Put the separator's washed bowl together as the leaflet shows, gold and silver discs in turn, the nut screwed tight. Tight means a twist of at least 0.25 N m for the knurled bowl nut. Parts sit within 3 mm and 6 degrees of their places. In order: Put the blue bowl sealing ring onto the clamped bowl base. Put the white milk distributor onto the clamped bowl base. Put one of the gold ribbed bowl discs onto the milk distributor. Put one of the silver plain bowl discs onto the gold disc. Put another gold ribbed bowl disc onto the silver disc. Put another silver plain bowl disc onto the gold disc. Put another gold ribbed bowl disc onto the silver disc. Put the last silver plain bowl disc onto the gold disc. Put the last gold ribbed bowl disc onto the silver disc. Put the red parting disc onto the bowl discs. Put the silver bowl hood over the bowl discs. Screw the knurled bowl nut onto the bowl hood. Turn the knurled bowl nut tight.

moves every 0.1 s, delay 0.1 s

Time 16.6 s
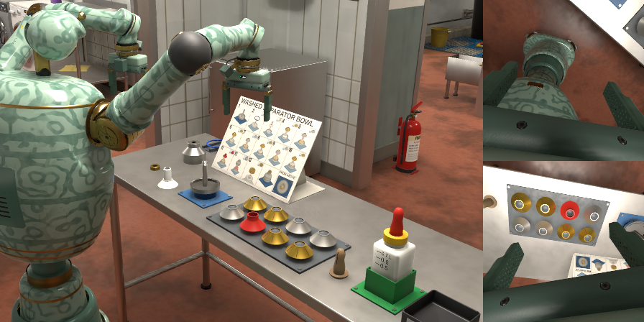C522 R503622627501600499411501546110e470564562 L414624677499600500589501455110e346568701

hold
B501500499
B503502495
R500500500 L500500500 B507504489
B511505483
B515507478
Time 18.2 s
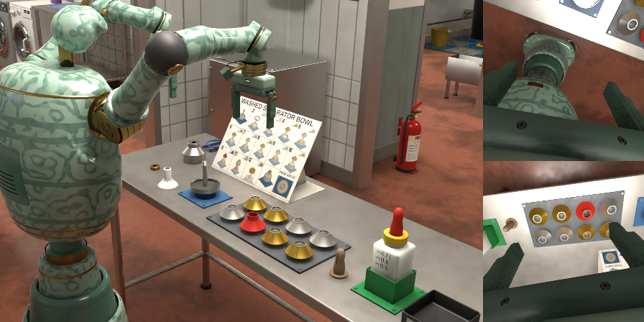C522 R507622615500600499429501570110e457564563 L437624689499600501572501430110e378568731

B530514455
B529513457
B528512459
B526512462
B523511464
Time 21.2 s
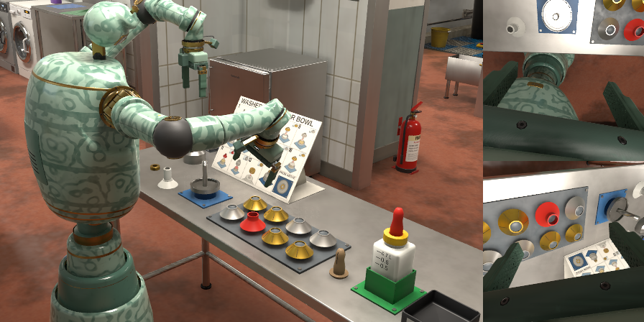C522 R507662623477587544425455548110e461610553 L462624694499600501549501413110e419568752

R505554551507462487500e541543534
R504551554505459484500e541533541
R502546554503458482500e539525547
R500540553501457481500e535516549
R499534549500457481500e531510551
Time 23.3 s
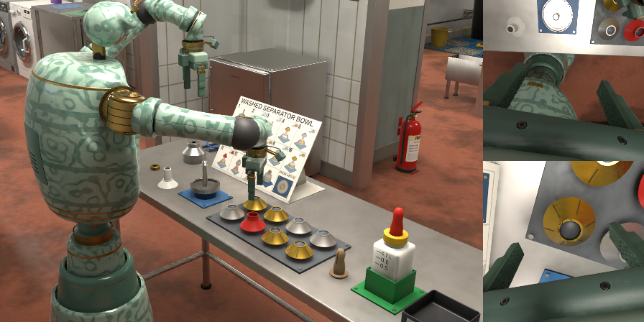C522 R512704682500600500474500403110e500628614 L462624695499600501550501413077e419568752

L501520532500488500460
L501525540500485500460
L501528545500482500488
L501529546500481500500
L501530547500481500500
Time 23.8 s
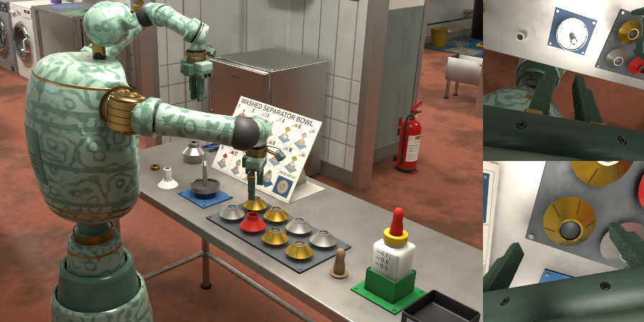C522 R512704682500600500474500403110e500628614 L462637714499600500571501430025e415572765

L502529547501482500500
L502529547501482500500
L501529547500482500500
L501530547500482499500
L501530546501482499500
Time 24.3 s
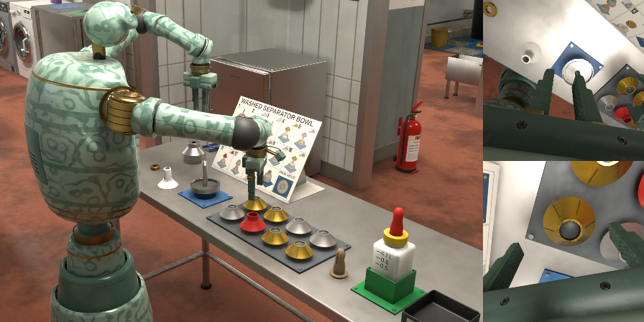C522 R512704682500600500474500403110e500628614 L463653740499600500591501458025e408581780

L501529546501481500500
L501529546500481500500
L502529547500482500500
L501529547501482500500
L501529546501482499500
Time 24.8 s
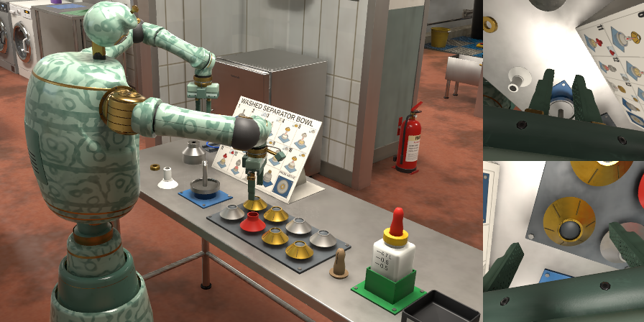C522 R512704682500600500474500403110e500628614 L464669765499600500600501491025e401591790

L501529546501482499500
L501529547500481500500
L501529547500481500500
L502529546500482499500
L502530546501482499500
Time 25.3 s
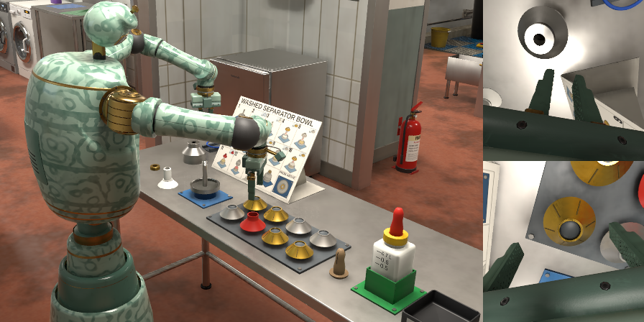C522 R512704682500600500474500403110e500628614 L465686790499600499597501526025e399602795

L501529546501482499500e503530503
L501529546501482500500e505532500
L501527542500483500500
L502523535500486499500
L502517527501489499500
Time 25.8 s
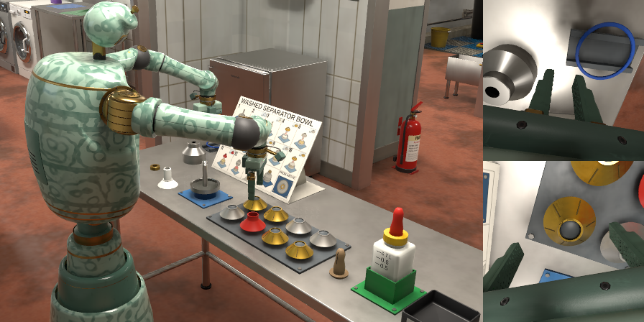C522 R512704682500600500474500403110e500628614 L466701814499600499583501556025e401617796

L501512519501492499500
L501505510500496499500
L501501503
hold
hold
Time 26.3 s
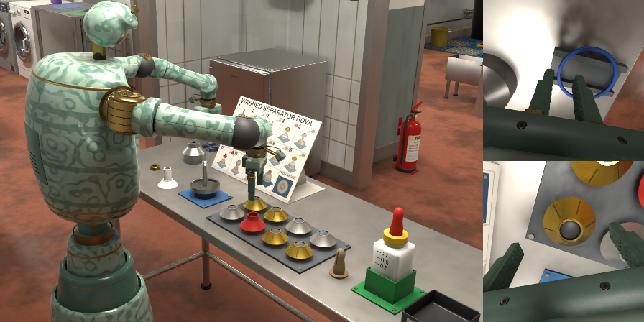C522 R512704682500600500474500403110e500628614 L466706822500600499577500564025e405624793

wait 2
L500499499
hold
L500499500
L500499500
hold
L500501499
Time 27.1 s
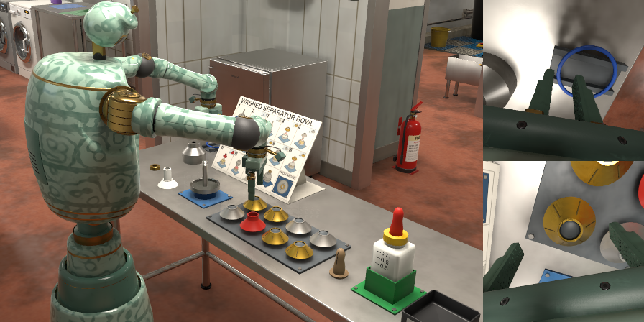C522 R512704682500600500474500403110e500628614 L466706822500600500577500564025e405624793

L500512497500501500500
L499523494501502500500
L499526495
L500521498
L500512500
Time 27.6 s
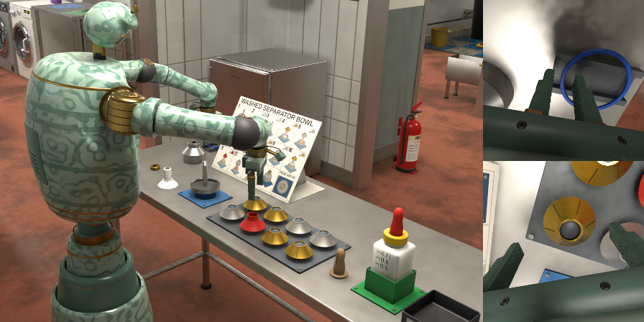C522 R512704682500600500474500403110e500628614 L466715820500600500578500562025e407629791

L500505500
hold
hold
L499499500500500500475
hold
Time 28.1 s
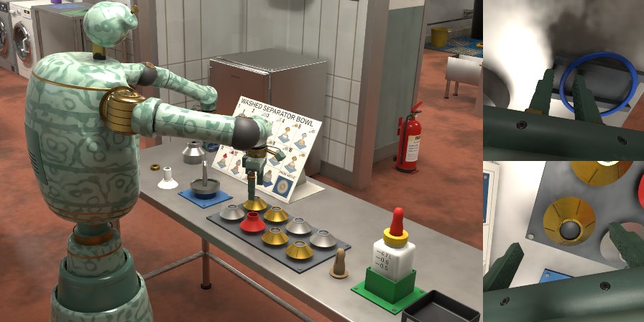C522 R512704682500600500474500403110e500628614 L467717820500600500578500562025e408632790

hold
hold
L500497500
L500489499500502500500
L499478497500504500500
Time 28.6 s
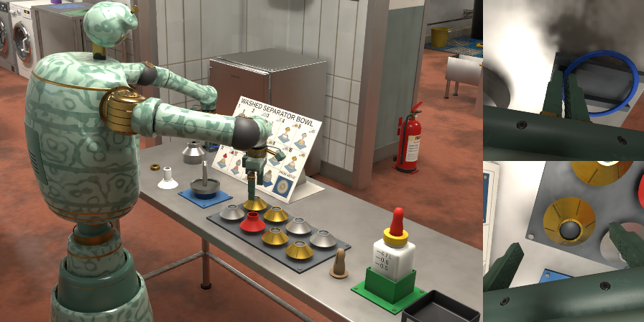C522 R512704682500600500474500403110e500628614 L467717820500600500579500562005e408632790

L495466488500507500500e484469514
L491460478500510500500e477461516
L487465471499514500500
L485472467499517501500
L484476461500518501500
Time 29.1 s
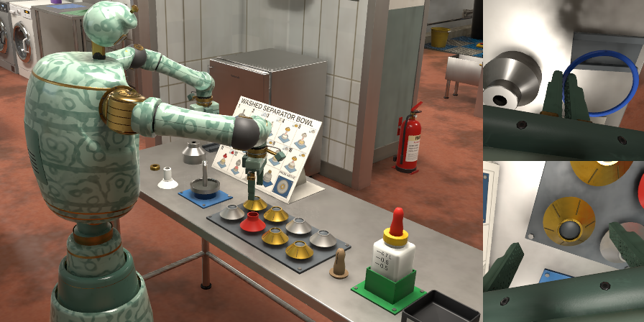C522 R512704682500600500474500403110e500628614 L462700810501600501589499546005e398617797

L484479455500516501500
L486481450499515500500
L490485448499514500500
L494488447499514501500
L497491447499516501500
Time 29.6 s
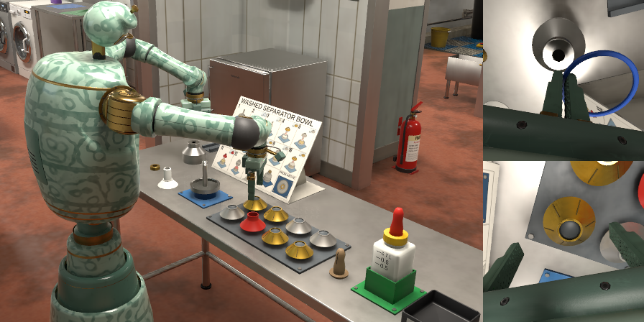C522 R512704682500600500474500403110e500628614 L455690785501600501598499519005e390607800

L499493446500517500500
L501495446500518500500
L503495445499517500500
L504496445499516500500
L505497445500516500500
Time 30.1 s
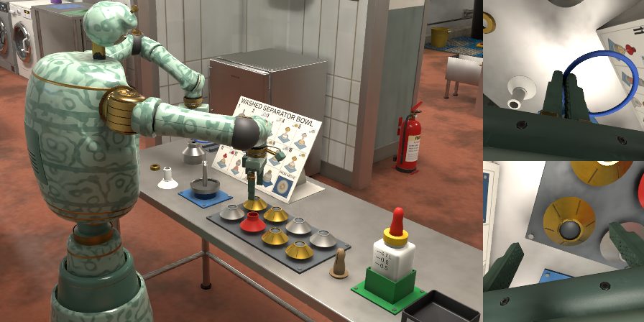C522 R512704682500600500474500403110e500628614 L456687756500600500599500487005e399603795

L506498445500516500500
L505498445499515500500
L505498446499515500500
L505498449499514500500
L504498454499513500500
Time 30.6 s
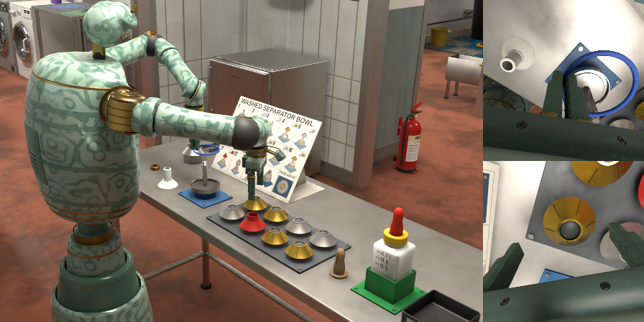C522 R512704682500600500474500403110e500628614 L458686727500600501591500459005e417601782

L503499466500510500500
L502499478500506500500
L501499489
hold
hold
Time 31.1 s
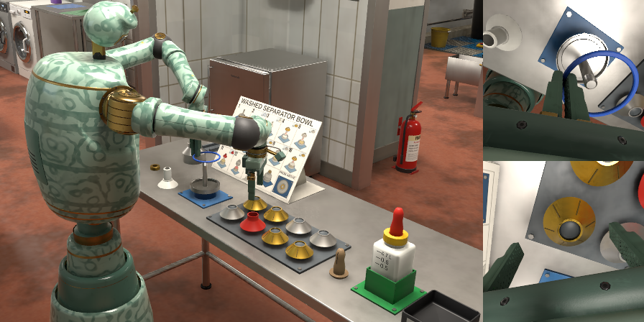C522 R512704682500600500474500403110e500628614 L460685714500600500585501448005e427601771

hold
hold
hold
L499500501
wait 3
L497508499
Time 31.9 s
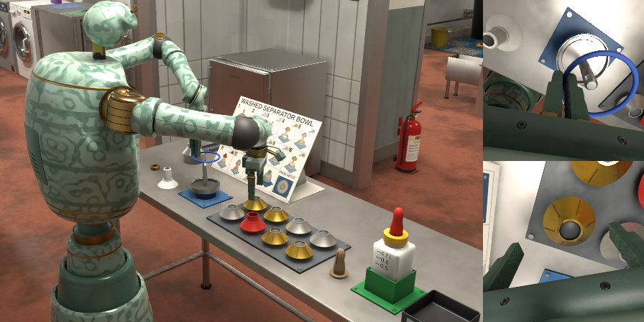C522 R512704682500600500474500403110e500628614 L460685714500600500585500448005e426602771

L495518498
L495530498
L498537499
L499537500
L500531500
